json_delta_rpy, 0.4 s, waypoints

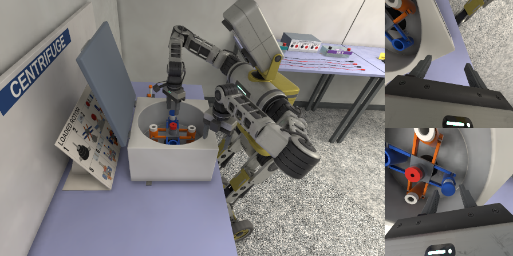R 366 -144 944, 0 0 -100, 37 -93 0, 49. L 289 160 1002, 0 0 -100, -57 82 0, 80. Base. Camera 644 703 1585, -32 -70 -64, -94 34 10

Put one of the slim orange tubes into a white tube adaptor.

{"right": {"position": {"x": 5.8, "y": -65.4, "z": 42.3}, "rotation": {"roll": -0.2, "pitch": -0.1, "yaw": 3.0}, "grip": 0.42}, "left": {"position": {"x": -0.3, "y": -0.2, "z": 0.2}}, "base": {"forward": 0.1, "left": 0.0, "turn_left": 0.0}}
